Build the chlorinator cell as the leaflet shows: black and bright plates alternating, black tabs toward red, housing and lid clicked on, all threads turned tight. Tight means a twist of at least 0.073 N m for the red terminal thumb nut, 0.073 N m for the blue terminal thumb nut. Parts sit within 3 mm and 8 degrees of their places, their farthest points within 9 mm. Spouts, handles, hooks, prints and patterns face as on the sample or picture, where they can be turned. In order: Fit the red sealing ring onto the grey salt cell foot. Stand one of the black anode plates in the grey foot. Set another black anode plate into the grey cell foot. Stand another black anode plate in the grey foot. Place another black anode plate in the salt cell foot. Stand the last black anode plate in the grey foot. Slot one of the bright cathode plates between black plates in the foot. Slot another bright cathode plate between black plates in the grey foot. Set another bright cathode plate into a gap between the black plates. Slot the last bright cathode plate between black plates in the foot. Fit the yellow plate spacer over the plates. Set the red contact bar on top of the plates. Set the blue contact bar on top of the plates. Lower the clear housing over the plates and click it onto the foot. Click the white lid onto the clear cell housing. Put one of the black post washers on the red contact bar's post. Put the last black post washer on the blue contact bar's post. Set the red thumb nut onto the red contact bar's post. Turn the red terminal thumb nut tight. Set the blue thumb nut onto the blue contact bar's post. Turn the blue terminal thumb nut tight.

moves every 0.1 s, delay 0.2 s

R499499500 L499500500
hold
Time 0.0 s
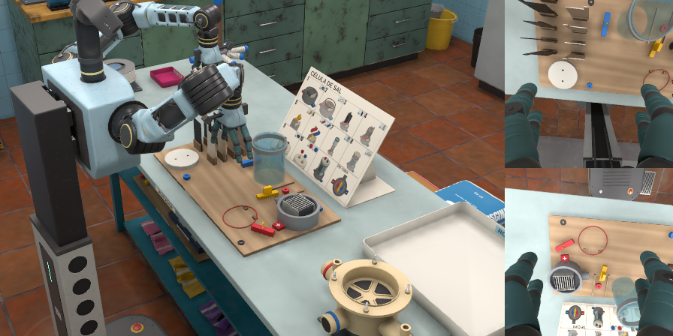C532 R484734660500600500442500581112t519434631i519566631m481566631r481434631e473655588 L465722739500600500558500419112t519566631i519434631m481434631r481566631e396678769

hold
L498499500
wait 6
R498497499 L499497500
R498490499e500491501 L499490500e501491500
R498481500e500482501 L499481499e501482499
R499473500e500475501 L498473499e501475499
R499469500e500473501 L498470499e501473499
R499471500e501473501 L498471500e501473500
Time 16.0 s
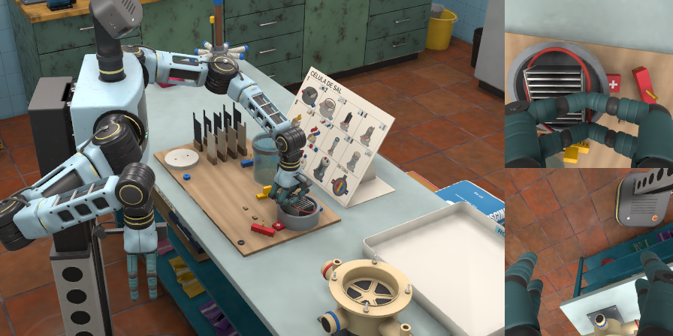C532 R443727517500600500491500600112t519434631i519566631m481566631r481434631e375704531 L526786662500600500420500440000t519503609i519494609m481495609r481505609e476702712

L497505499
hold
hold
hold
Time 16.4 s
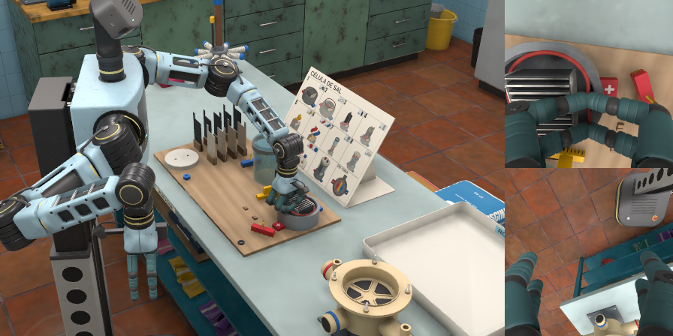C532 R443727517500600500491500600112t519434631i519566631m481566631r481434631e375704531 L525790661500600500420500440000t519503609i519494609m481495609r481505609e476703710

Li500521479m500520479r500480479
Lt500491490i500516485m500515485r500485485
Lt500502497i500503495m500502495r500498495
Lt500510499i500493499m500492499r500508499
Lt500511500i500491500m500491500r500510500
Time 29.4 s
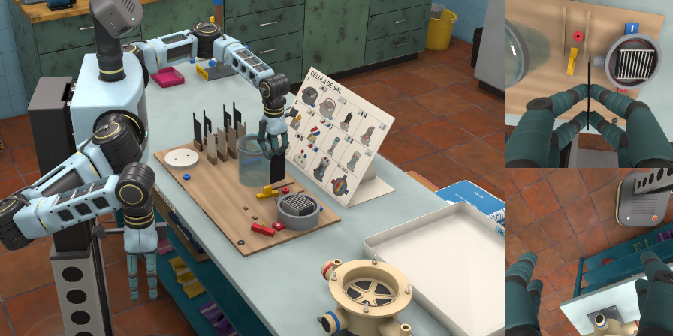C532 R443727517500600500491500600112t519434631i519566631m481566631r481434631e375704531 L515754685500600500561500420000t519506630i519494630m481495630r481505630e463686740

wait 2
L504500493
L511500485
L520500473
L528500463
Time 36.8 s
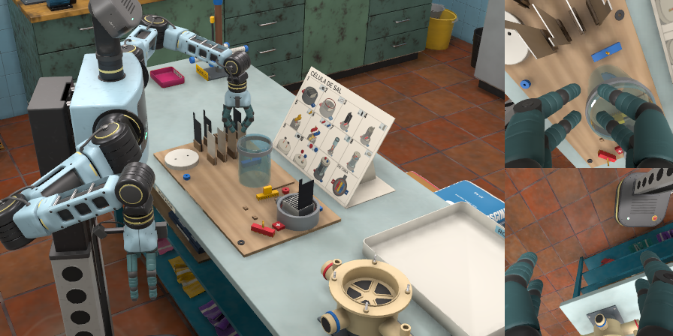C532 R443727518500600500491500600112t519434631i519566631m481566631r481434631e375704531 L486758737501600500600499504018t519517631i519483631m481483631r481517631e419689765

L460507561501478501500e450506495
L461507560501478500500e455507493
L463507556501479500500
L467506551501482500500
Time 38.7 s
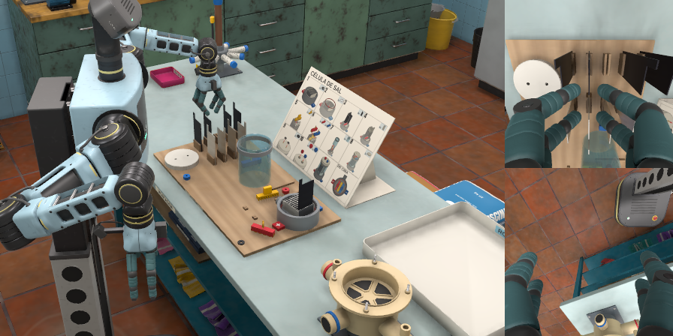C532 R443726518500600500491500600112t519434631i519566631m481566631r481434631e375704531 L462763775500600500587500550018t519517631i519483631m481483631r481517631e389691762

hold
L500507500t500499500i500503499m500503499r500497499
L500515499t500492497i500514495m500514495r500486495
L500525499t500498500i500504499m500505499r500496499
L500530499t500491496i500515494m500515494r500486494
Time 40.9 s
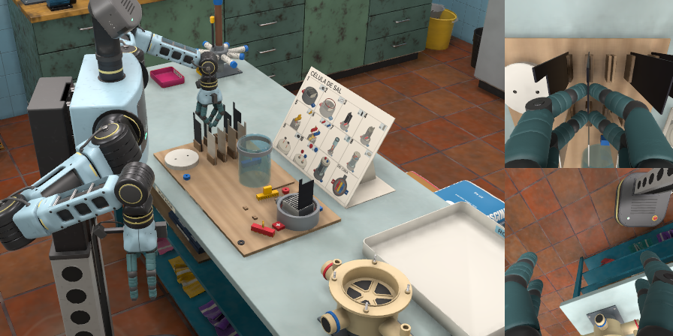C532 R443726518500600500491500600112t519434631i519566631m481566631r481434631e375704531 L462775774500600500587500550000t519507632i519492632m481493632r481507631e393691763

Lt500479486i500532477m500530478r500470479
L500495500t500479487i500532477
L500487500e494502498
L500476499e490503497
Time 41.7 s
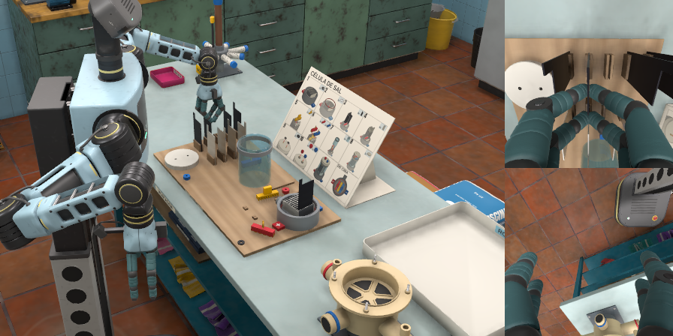C532 R443726518500600500491500600112t519434631i519566631m481566631r481434631e375704531 L462769774500600500587500550000t519505630i519494631m481495630r481505630e390692763

L517440476500478500500
L524444467500474500500
L530452459500472501500
L535462452500471501500
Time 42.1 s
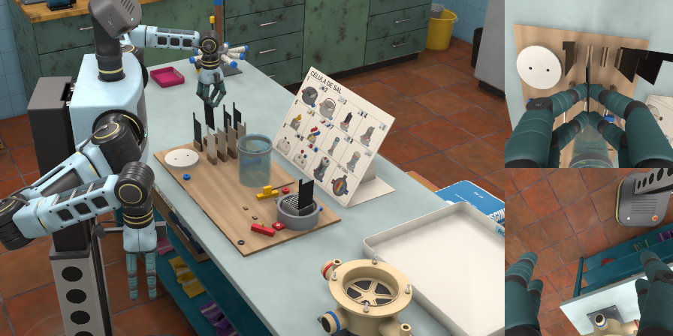C532 R443726518500600500491500600112t519434631i519566631m481566631r481434631e375704531 L465752770501600500579499561000t519505630i519494631m481495630r481505630e389691762

L538471448500471500500
L540479444500471500500
L541485443499471500500
L542489442499471500500
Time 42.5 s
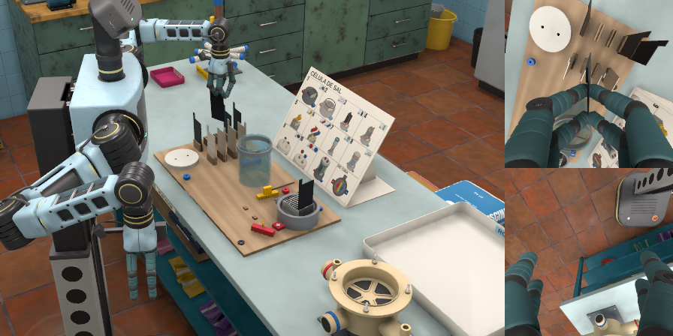C532 R443726518500600500491500600112t519434631i519566631m481566631r481434631e375704531 L475739757500600501557499582000t519505630i519494631m481495630r481505630e400689765

L542492441499471500500e559488494
L542493441500471500500e561486490
L542493441500471499500
L542493441500471499500
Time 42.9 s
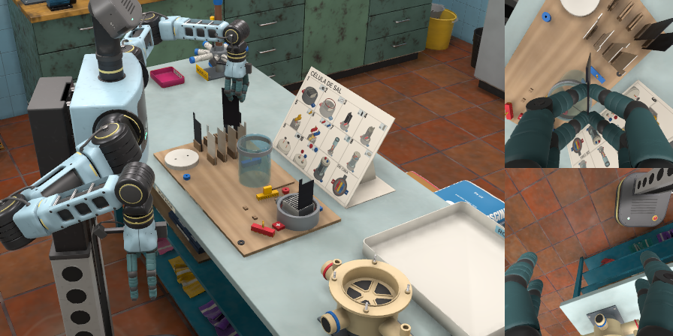C532 R443727518500600500491500600112t519434631i519566631m481566631r481434631e375704531 L489735739500600501529499596000t519505630i519494631m481495630r481505630e418686765

L542493441500471499500
L541499443499471499500
L539511445499471499500
L536525449499471499500
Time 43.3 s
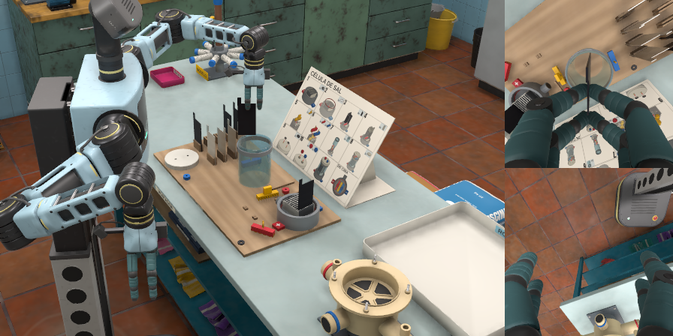C532 R443727518500600500491500600112t519434631i519566631m481566631r481434631e375704531 L502733721499600501498499600000t519505630i519494631m481495630r481505630e437682759

L534537453500471499500
L530543458500472499500
L526544463500474499500
L521540471500478499500
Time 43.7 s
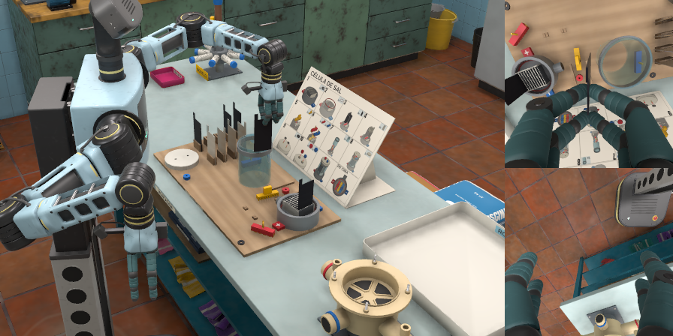C532 R443727518500600500491500600112t519434631i519566631m481566631r481434631e375704531 L515738704499600501467499594000t519505630i519494631m481495630r481505630e454682749

L515532478499483499500
L510522487499489498500
L505513494
Lt500480489i500532477
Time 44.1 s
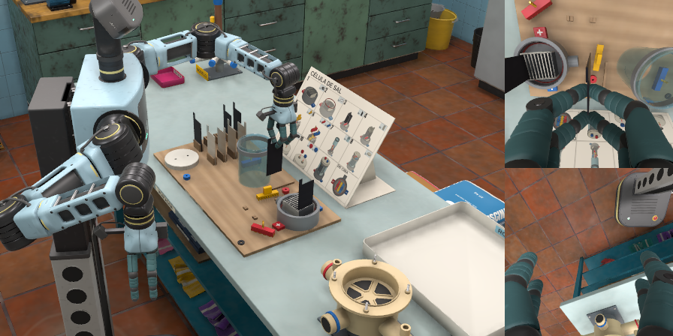C532 R443727517500600500491500600112t519434631i519566631m481566631r481434631e375704531 L522751693498600501444498583000t519505630i519494631m481495630r481505630e463687740

hold
L499500501
hold
hold
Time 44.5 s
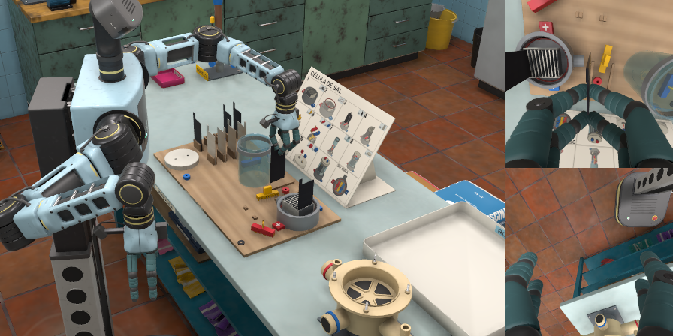C532 R443727517500600500491500600112t519434631i519566631m481566631r481434631e375704531 L524754692500600500440499580000t519505630i519494631m481495630r481505630e465688739

hold
hold
L498499502
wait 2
L498499501
hold
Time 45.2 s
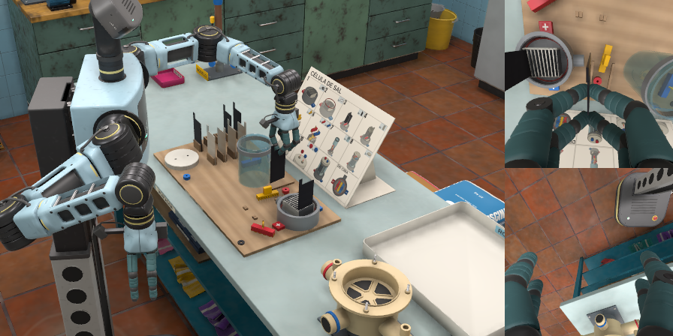C532 R443727517500600500491500600112t519434631i519566631m481566631r481434631e375704531 L524754692500600500440500580000t519505630i519494631m481495630r481505630e464688739

hold
L504500494e505498492
L509500486e512498484
L518500474e519499472
L524500465
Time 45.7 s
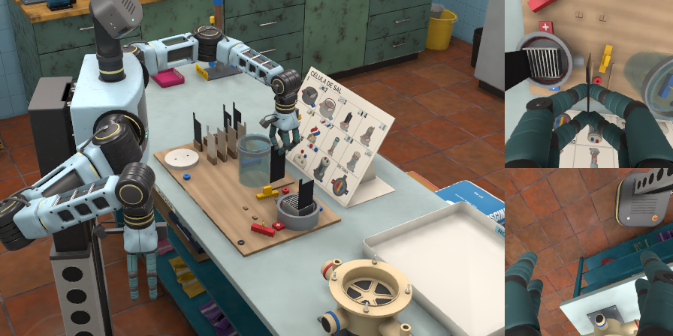C532 R443727518500600500491500600112t519434631i519566631m481566631r481434631e375704531 L524754691500600500440500580000t519505630i519494631m481495630r481505630e464688739

L529501458
L531501455
L530501456
L527502460
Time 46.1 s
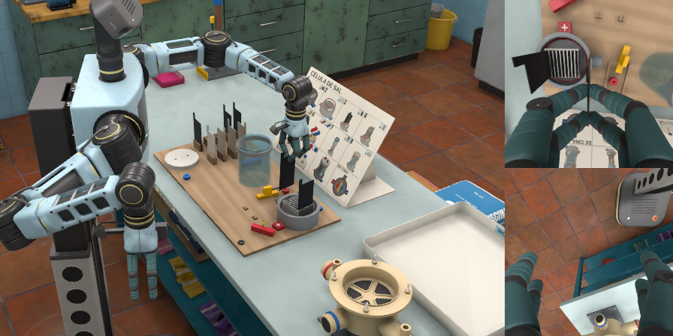C532 R443727517500600500491500600112t519434631i519566631m481566631r481434631e375704531 L532755680499600501440499580000t519505630i519494631m481495630r481505630e471688728

L519506470
L512510481
L506509491
hold
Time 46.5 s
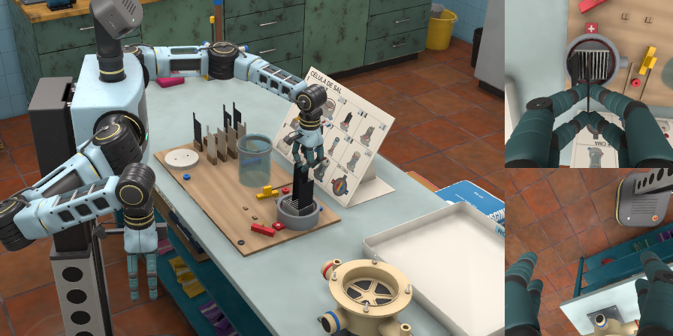C532 R443727517500600500491500600112t519434631i519566631m481566631r481434631e375704531 L540756668499600501440499580000t519505630i519494631m481495630r481505630e477690712

hold
L499500501
hold
hold
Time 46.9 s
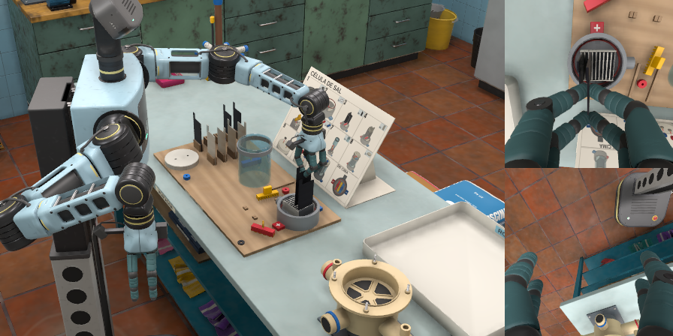C532 R443727517500600500491500600112t519434631i519566631m481566631r481434631e375704531 L542758667500600500440500580000t519505630i519494631m481495630r481505630e478692708

hold
L498501501
L498502501
L498503501
L499503502
L499504501
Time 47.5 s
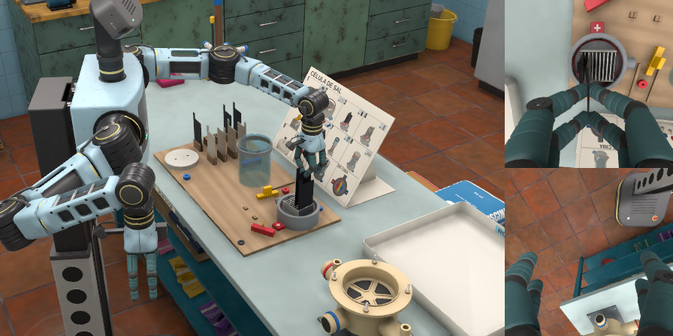C532 R443727517500600500491500600112t519434631i519566631m481566631r481434631e375704531 L541759667500600500440500580000t519505630i519494631m481495630r481505630e478692708

L499505501i500533476
L499506501
L498506501
L498506501
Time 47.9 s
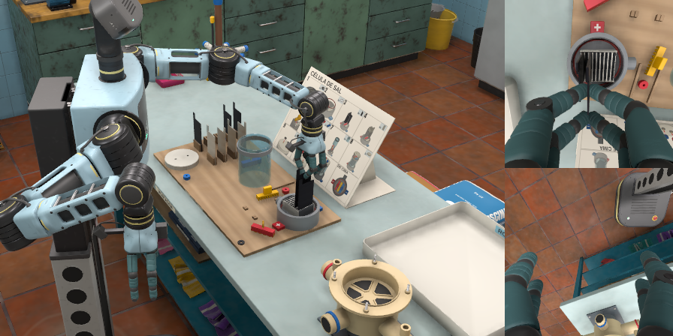C532 R443727517500600500491500600112t519434631i519566631m481566631r481434631e375704531 L542760667500600500440500580000t519505630i519494631m481495630r481505630e478693708

L498505501
hold
hold
hold
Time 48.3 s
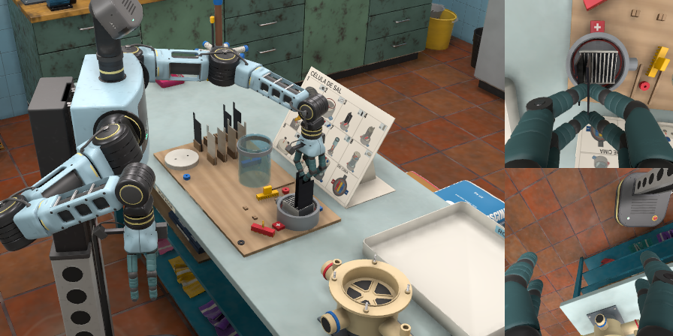C532 R443727517500600500491500600112t519434631i519566631m481566631r481434631e375704531 L541762667500600500440500580000t519505630i519494631m481495630r481505630e478694707

hold
Lt500490495i500518490m500516491r500484491
Lt501500500i500499500m500499500r500500501
Lt500502500i500498500m500498500r500502500
Lt500504500i500496500m500496500r500504500
Lt500510500i500492500m500492500r500509500
Lt500510500i500491500m500492500
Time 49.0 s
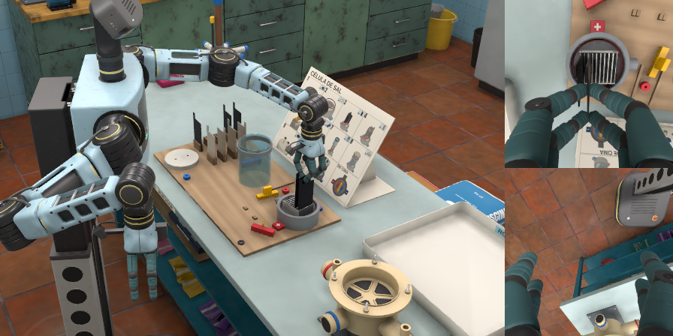C532 R443727517500600500491500600112t519434631i519566631m481566631r481434631e375704531 L541763667500600500440500580000t519507631i519491631m481493631r481507631e478694707

Lt500507500i500494500m500493500r500507500
Lt500502500i500494500r500504500
hold
Li500495501
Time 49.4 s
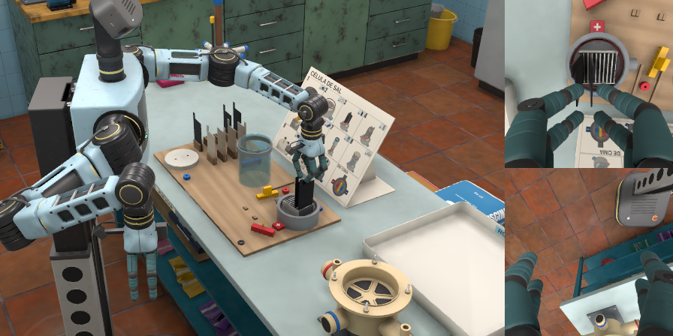C532 R443727517500600500491500600112t519434631i519566631m481566631r481434631e375704531 L541762667500600500440500580013t519516631i519487630m481486631r481514631e478694707

L499495501i500499500
L499486501i500501500
L495478506500502500500
L488473513500506500500
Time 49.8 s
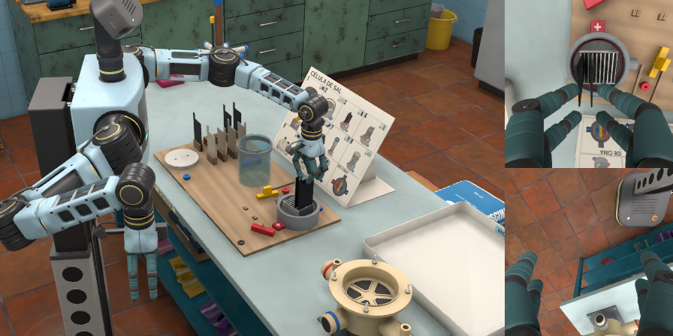C532 R443727517500600500491500600112t519434631i519566631m481566631r481434631e375704531 L541762667500600500440500580019t519517631i519481631m481484631r481517631e478694707

L477477526500511500500
L466487539499518501500
L457496550499523501500
L452502556500525501500
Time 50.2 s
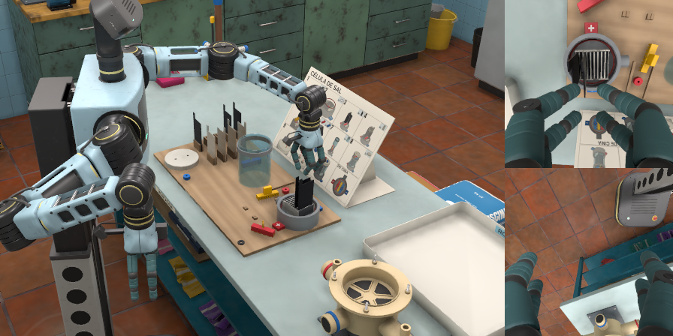C532 R443727517500600500491500600112t519434631i519566631m481566631r481434631e375704531 L539755670500600501444500583018t519517631i519483631m481484631r481517631e477690714

L450504557500526501500
L450505557500527501500
L450505557500527501500
L450506557500527501500
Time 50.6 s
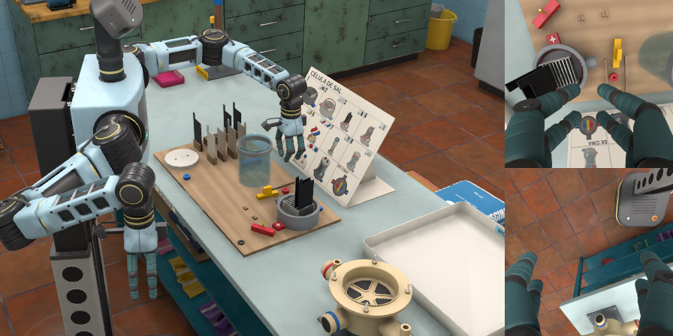C532 R443727518500600500491500600112t519434631i519566631m481566631r481434631e375704531 L526755686501600500467500594018t519517631i519483631m481484631r481517631e467688735

L449506557500527501500
L449506557500527501500
L449506557500527501500
L450506557500527501500
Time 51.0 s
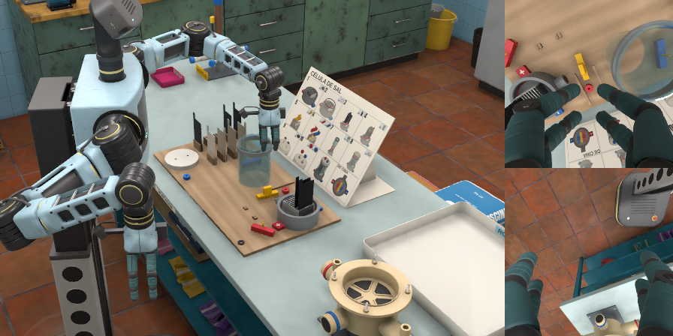C532 R443727517500600500491500600112t519434631i519566631m481566631r481434631e375704531 L511756703501600500495500600018t519517631i519483631m481484631r481517631e452688751

L450506557501527501500
L450505557501527501500
L450505557501527501500
L450506557500527501500
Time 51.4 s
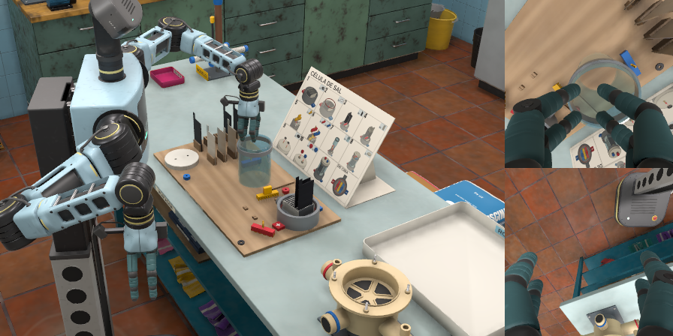C532 R443727518500600500491500600112t519434631i519566631m481566631r481434631e375704531 L495758721501600500524500597018t519517631i519483631m481484631r481517631e432689762

L450506557500527501500
L450506557501527501500
Re501500500 L450505556501527501500e437503492
L451505556501527501500
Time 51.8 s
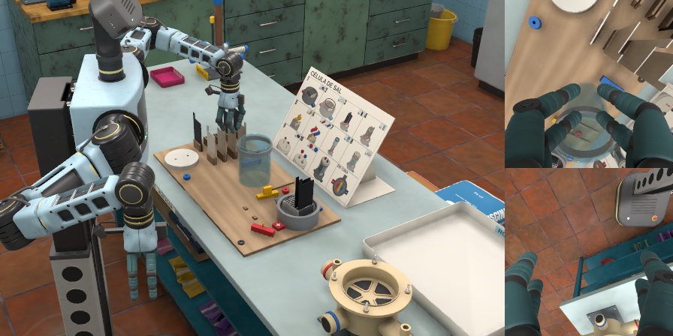C532 R443727518500600500491500600112t519434631i519566631m481566631r481434631e375704531 L480760739500600499551500586018t519517631i519483631m481484631r481517631e410690765

L453505553500526501500
L456506549500524501500
L463505542501521500500
L471503533501516500500
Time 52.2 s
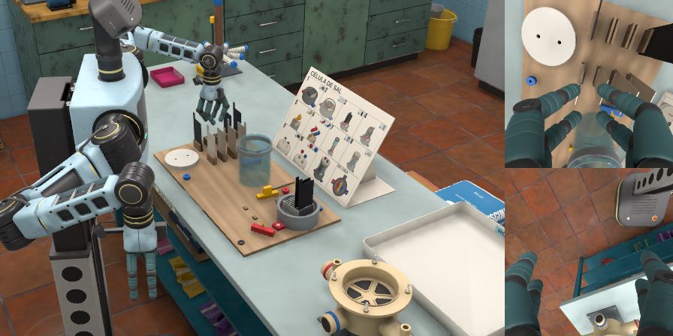C532 R443726518500600500491500600112t519434631i519566631m481566631r481434631e375704531 L465761756500600500574500568018t519517631i519483631m481484631r481517631e390690763

L481502522501511500500
L489501512
hold
hold
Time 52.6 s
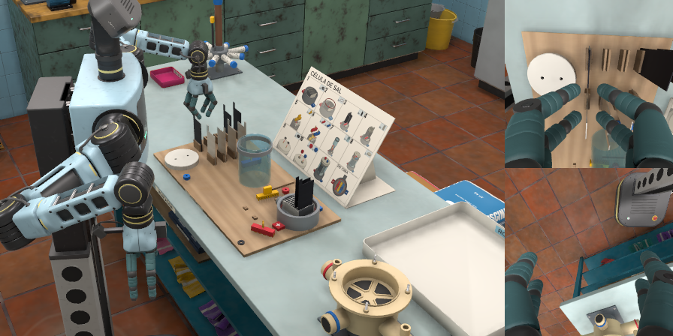C532 R443726518500600500491500600112t519434631i519566631m481566631r481434631e375704531 L454763768500600500585500552018t519517631i519483631m481484631r481517631e381690759

hold
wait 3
L501500499
L502500499
hold
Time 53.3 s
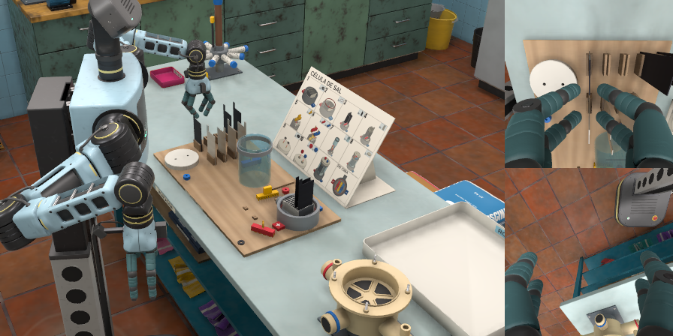C532 R443726518500600500491500600112t519434631i519566631m481566631r481434631e375704531 L453763769500600500587500550018t519517631i519483631m481484631r481517631e380689759

L501500499
hold
hold
L500507500t500498499i500503499m500503499r500497499
L500515500499500500500t500492497i500513495m500512495r500487495e503504501
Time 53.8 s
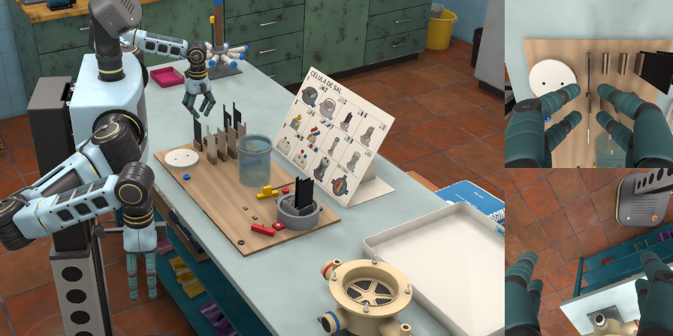C532 R443726518500600500491500600112t519434631i519566631m481566631r481434631e375704531 L454763769500600500587500550018t519517631i519483631m481484631r481517631e380689759

L500524500t500497499i500505499m500505499r500495499
L500529499t500491497i500514495m500514495r500486495
L500528500t500501501i500499501m500499501r500501501
L500523500t500495498i500509497m500508497r500492497
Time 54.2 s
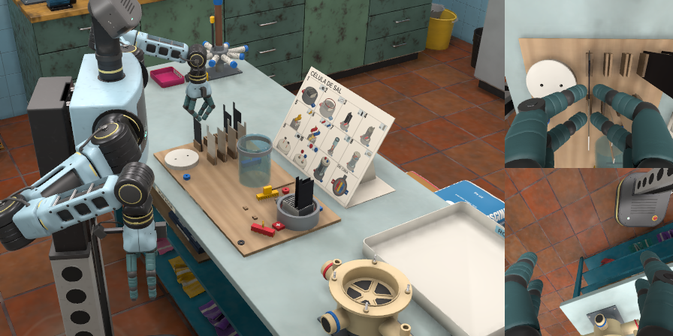C532 R443726518500600500491500600112t519434631i519566631m481566631r481434631e375704531 L454768769500600500587500550005t519512629i519490628m481491628r481509628e381690759

L500515500t500505503i500492504m500492504r500507504
Li500492503m500493503r500507503
Lt500506503i500490504
Lt500502501i500495502
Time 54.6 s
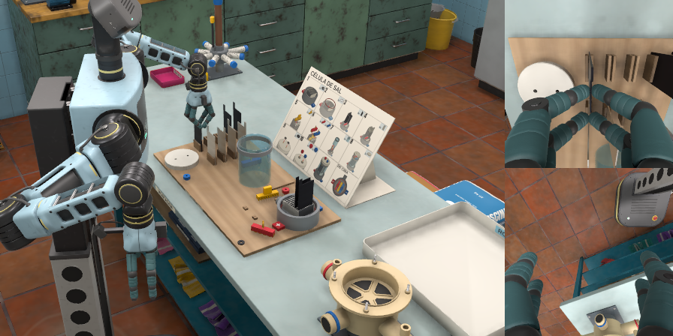C532 R443726518500600500491500600112t519434631i519566631m481566631r481434631e375704531 L454775769500600499587501550003t519511630i519492629m481491629r481509629e384690760

hold
hold
Li500501499
hold
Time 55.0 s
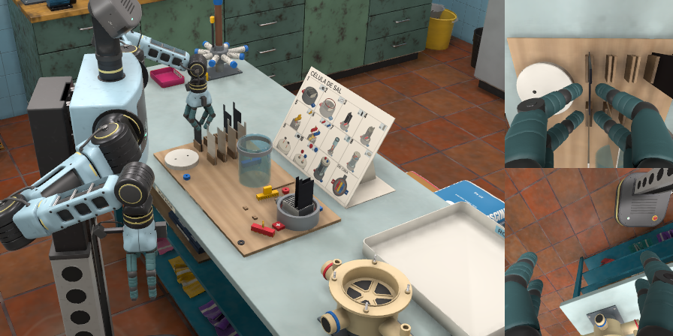C532 R443726518500600500491500600112t519434631i519566631m481566631r481434631e375704531 L454775769500600500587500550013t519515631i519485632m481486631r481514631e384690760

Lt500494499i500506499m500504500r500495500
Lt500494500i500505500
Lt500495500m500504500r500495500
Lt500495500i500504500m500504500r500495500
Lt500495500i500505500m500504500r500495500
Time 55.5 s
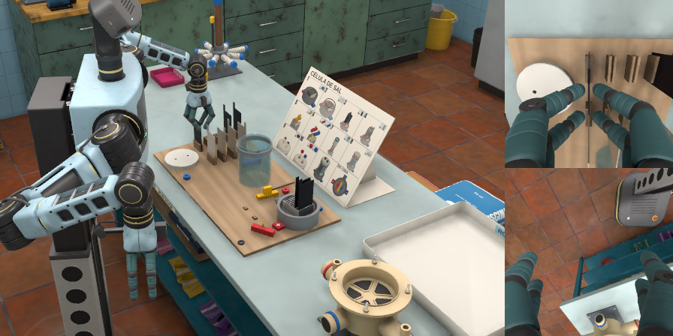C532 R443726518500600500491500600112t519434631i519566631m481566631r481434631e375704531 L454775769500600500587500550005t519510631i519489631m481488631r481511631e384690760

Lm500504500r500495500
L500495499t500499500i500501500r500499500
L500487499t500491495i500513493m500512494r500488494
L500476499t500483490i500525485m500524486r500476485
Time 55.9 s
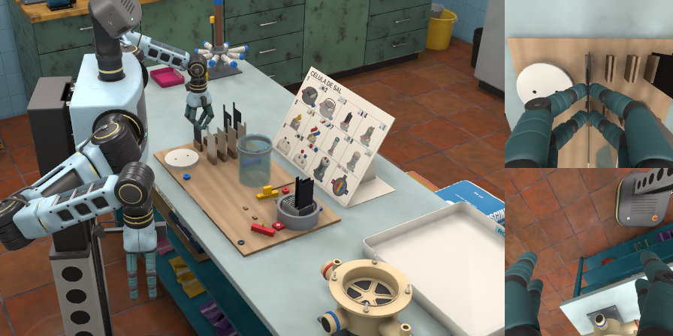C532 R443726518500600500491500600112t519434631i519566631m481566631r481434631e375704531 L454775769500600500587500550000t519507632i519491632m481492631r481506631e384690760

L500466500t500478486i500533477m500531478r500469477
L503456497500497500500e489503495
L507447492500491500500r500470478
L513441486500483500500
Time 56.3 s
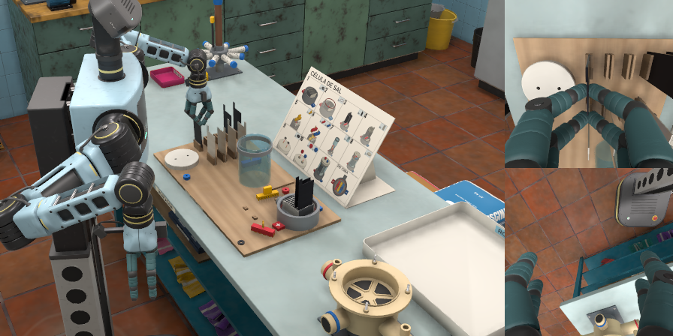C532 R443726518500600500491500600112t519434631i519566631m481566631r481434631e375704531 L454770769500600500587500550000t519505630i519493631m481494630r481504630e382690759

L518438480500477501500
L524442473500473501500
L531450465500471501500
L538462457500470500500
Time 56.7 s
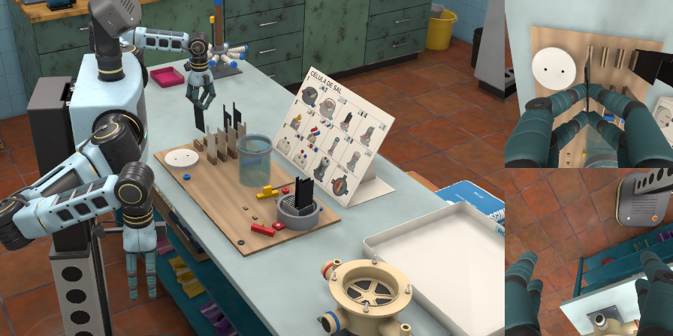C532 R443726518500600500491500600112t519434631i519566631m481566631r481434631e375704531 L457752766500600500579500562000t519504630i519493631m481495630r481504630e381690759

L543475451499470500500
L546485448499471500500
L548491446499471500500
L548494445500472500500
